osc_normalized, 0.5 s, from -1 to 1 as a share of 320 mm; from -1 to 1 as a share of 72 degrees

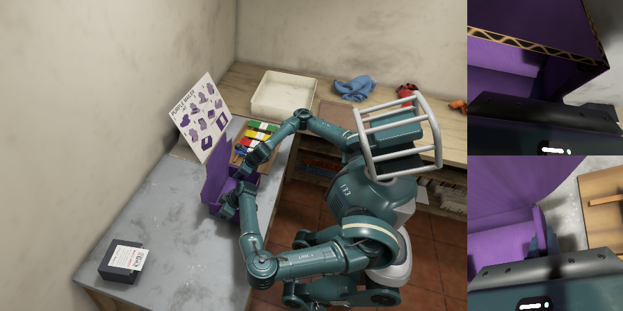R 545 -115 815, 51 -1 -86, -2 -100 0, 9. L 546 111 815, 49 1 -87, 1 100 1, 9. Base. Camera 296 771 1803, 21 -70 -69, -95 -31 3

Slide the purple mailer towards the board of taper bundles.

[0.000, 0.000, 0.000, 0.000, 0.000, 0.000, 0.92, 0.000, 0.000, 0.000, 0.000, 0.000, 0.000, 0.92, -0.001, -0.001, 0.001]
